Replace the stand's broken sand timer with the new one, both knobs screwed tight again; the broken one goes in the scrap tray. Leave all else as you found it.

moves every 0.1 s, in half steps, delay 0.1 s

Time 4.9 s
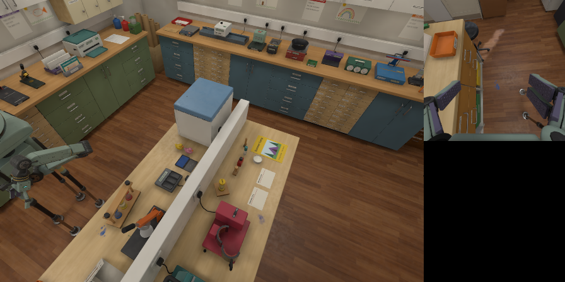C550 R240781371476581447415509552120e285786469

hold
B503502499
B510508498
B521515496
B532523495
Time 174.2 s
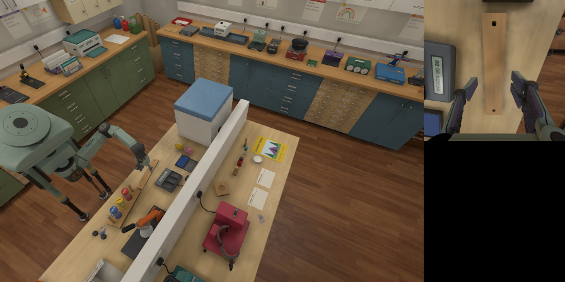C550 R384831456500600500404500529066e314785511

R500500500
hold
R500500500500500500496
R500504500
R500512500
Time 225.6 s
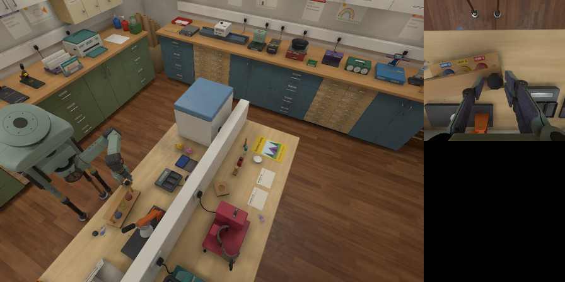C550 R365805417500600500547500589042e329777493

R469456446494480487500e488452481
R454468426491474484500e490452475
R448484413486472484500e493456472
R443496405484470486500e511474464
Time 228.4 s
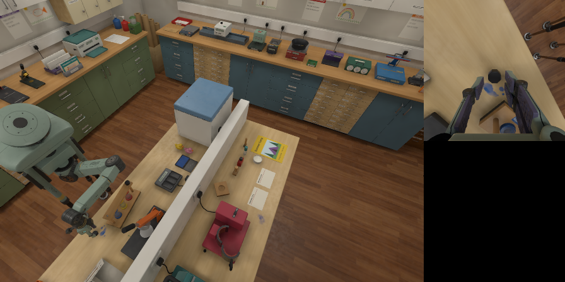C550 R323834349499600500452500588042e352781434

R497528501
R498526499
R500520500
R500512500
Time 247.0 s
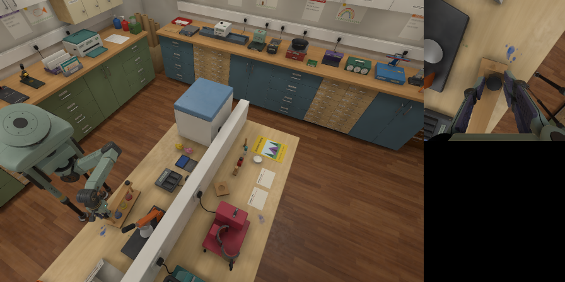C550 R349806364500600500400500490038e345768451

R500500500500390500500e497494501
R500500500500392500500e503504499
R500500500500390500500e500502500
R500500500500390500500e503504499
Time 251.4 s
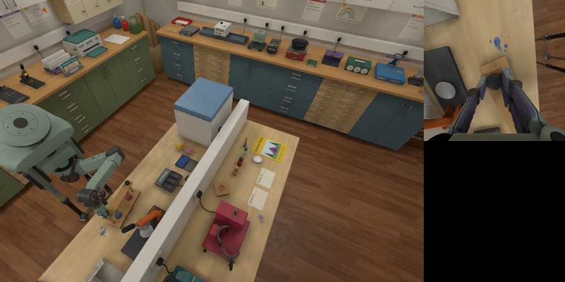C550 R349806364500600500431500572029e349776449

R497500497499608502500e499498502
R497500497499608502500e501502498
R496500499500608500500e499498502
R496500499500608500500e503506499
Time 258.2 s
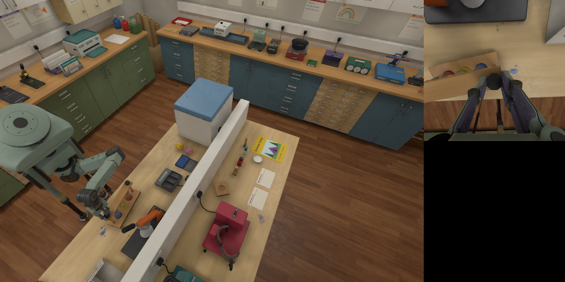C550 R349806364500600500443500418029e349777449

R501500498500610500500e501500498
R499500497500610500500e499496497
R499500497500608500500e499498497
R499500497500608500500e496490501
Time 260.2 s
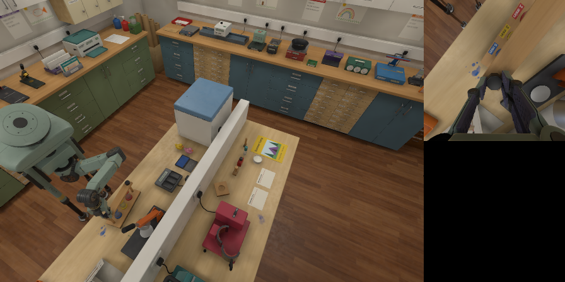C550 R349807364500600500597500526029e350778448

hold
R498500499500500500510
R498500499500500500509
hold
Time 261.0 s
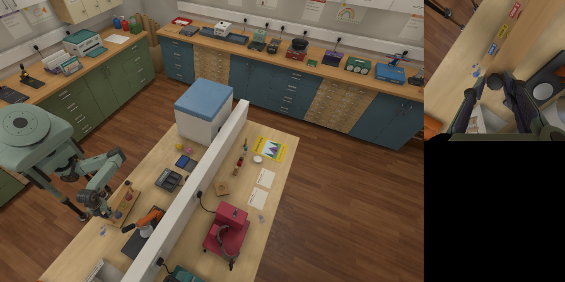C550 R349806364500600500596500527038e350779448

R500500500500398500500e479458516
R500500500500392500500
R500498500498392499500
R500498500498392499500e488478509
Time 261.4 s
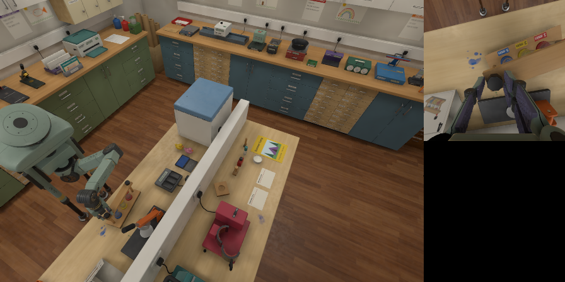C550 R349807364500600501554499584038e347771450

R500500500500394500500e492488504
R500502500500392500500e498498499
R500500500500390500500e497496501
R500498500500392500500e502502501
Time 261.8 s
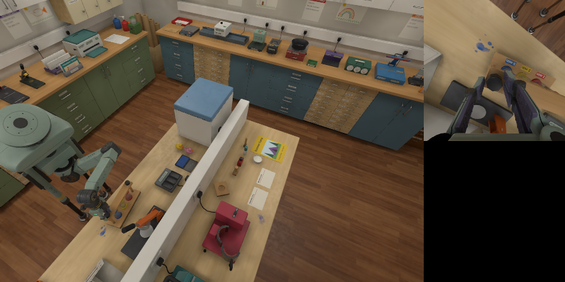C550 R349807364500600500480500598038e344768451

R500500500500392500500e502504501
R501500498500392500500e502504501
R500500500500390500500e504506499
R500500500500392500500e499498502
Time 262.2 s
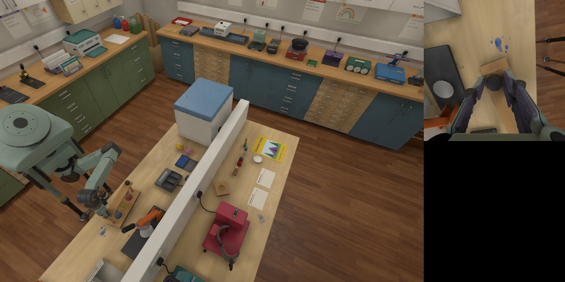C550 R349806364500600500416500554038e345768451

R500500500500392500500e499500502
R500500500500392500500e497496501
R500500500500392500500e502504501
R500500500500390500500e496494501
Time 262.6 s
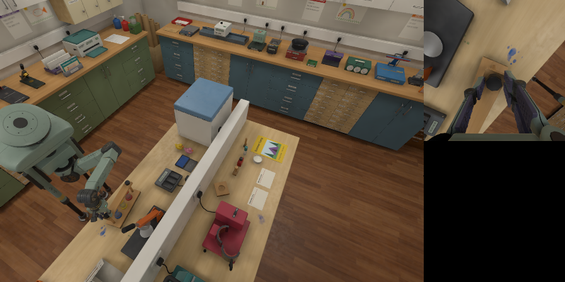C550 R349807364500600500402500480038e345768451

R500500500500392500500e500500500
R500500500501394498500e500500500
R500500500500394500500e500500500
R500500500500394500500e503504499
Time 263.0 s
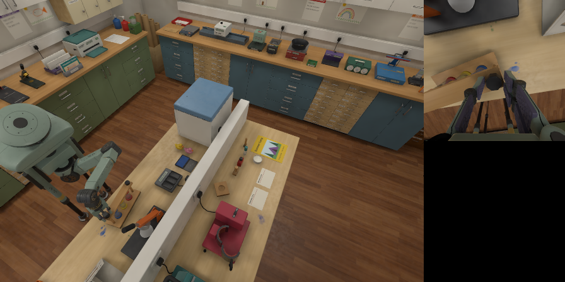C550 R349807364500600500446500416038e345768451

R500500500500392500500e500500500
R500500500500392500500e503504497
R500500500500392500500e497496501
R500500500500392500500e500500500
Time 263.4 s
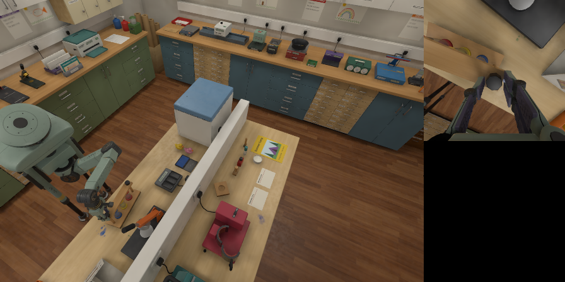C550 R349806364500600500520500402038e345768451

R500500500500392500500e496492501
R500500500500396500500e500500500
R500500500500426500500
R500500500500470500500
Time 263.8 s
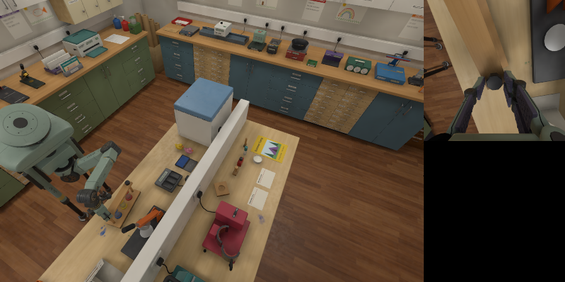C550 R349807364500600500582500442038e344767451

hold
R500500500500500500486
hold
hold
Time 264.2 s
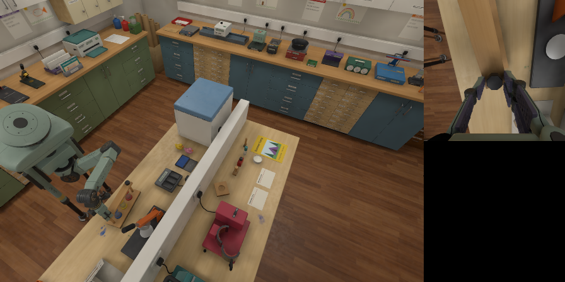C550 R349806364500600500585500448036e344767452

hold
hold
hold
R500500500500502500493
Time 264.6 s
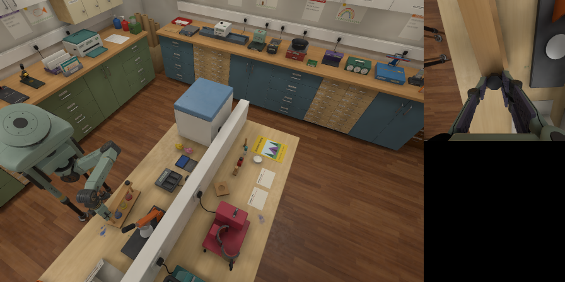C550 R349806364500600500585500448029e344767452

R500500500500536500500e512522496
R500500500500580500500
R500500500500606500500
R500500500500610500500
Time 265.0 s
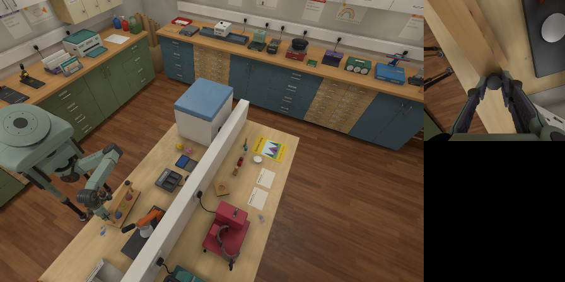C550 R349807364500600500561500421029e346771451

R500500500500612500500e512524491
R500500500500610500500e506514494
R501500498500612500504e501500498
R501500498500610500500e503504497
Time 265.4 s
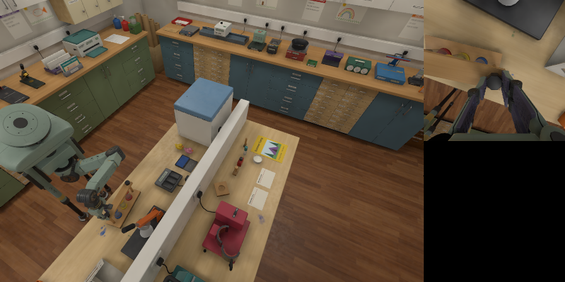C550 R349807364500600500484500401029e349776449

R501500498500612500500e501500498
R501500498500612500500e501500498
R501500498500610500500e496492501
R501500498500610500500e501502498
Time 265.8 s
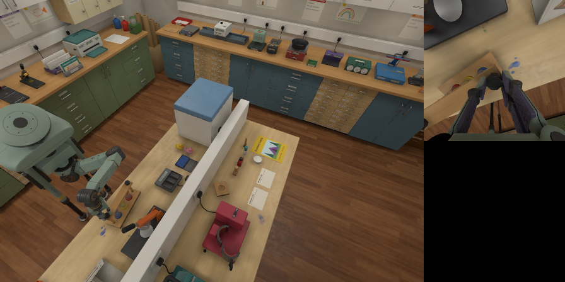C550 R349807364500600500417500444029e349777449

R499500497500612500500e499496497
R499500497500614500500e502502494
R499500497500610500500e499496497
R499500497500610500500e502504494
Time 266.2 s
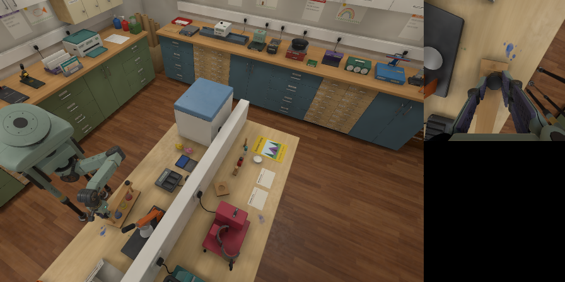C550 R349807364500600500402500521029e349777449

R499500497500612500500e499498497
R497500497500614500500e498496499
R497500497500610500500e498494499
R497500497500612500500e501498498
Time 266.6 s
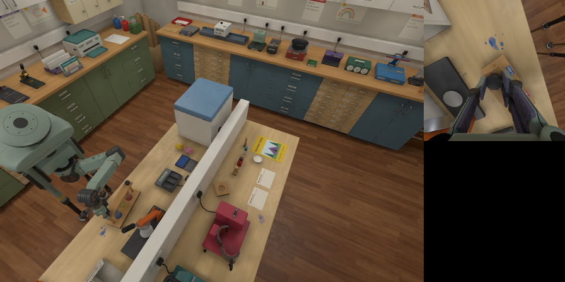C550 R349807364500600500448500586029e349776449

R497500497500612500500e500500500
R496500499500612500500e501502498
R496500499500612500500e500500500
R496500499500610500500e501502498
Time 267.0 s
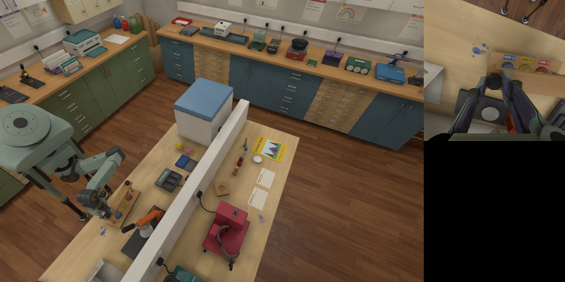C550 R349807364500600500527500596029e349777449

R496500499500592500500e497494501
R496500499500576500500
R497500501500562500500
R497500501500558500500
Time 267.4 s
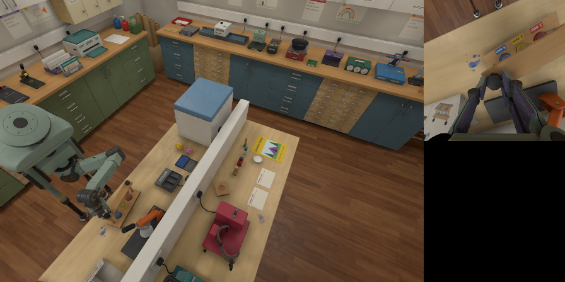C550 R349807364500600500578500562029e349777449

R497500501500538500500
R497500501499516502500
hold
hold
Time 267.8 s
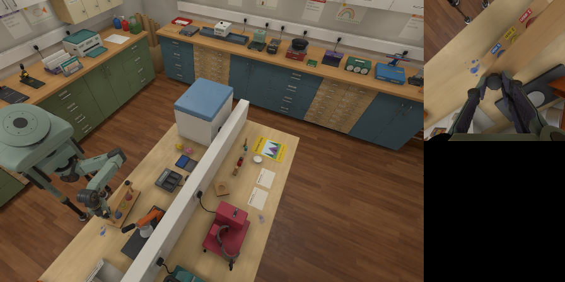C550 R349807364500600500590500544029e350780448

R498500499502502501513
hold
hold
hold
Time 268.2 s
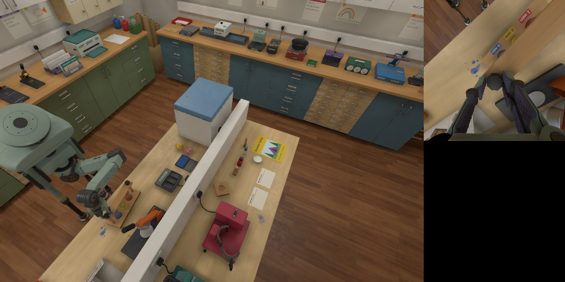C550 R349807364500600500590500543037e350780447

hold
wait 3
R500492500
R499482502498500499500
R497464501494500494500e490476511
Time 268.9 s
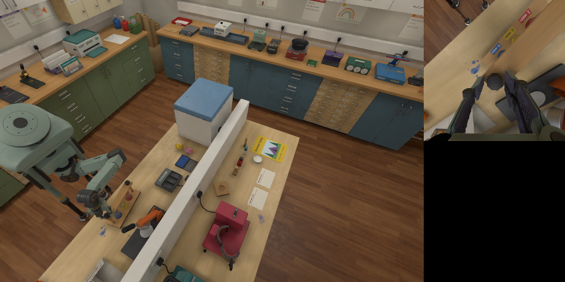C550 R349806364500600500590500543042e350779447

R497448503488500487528
R490436509482500481500
R483438517479500475500
R471450526478500473500
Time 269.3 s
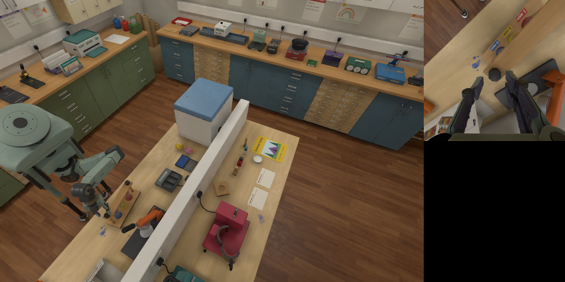C550 R348796365508599492590496543047e348774451

R463464531477500475500
R469482527483500483500
R481494518489500490500
R491498507
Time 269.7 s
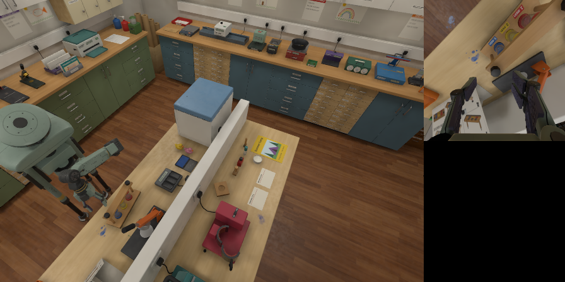C550 R341788371526594477589487545070e344772463

hold
R500500500500500500500
hold
hold
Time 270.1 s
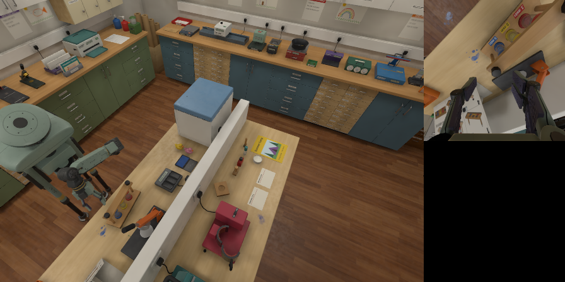C550 R340788371528593475588486545070e344773464

hold
hold
hold
hold
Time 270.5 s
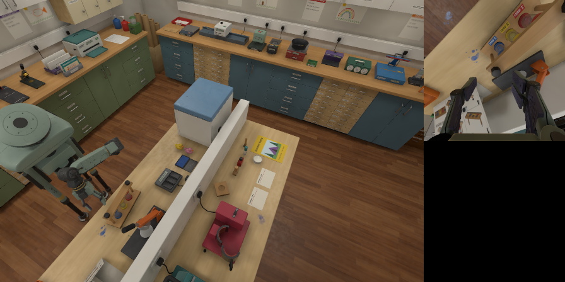C550 R340788371528593475588486545070e344773465

hold
hold
hold
hold
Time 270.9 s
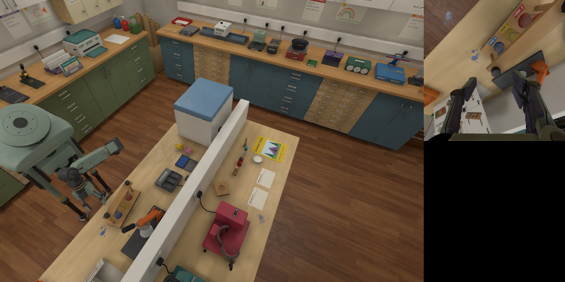C550 R340788371528593475588486545070e344773465

done
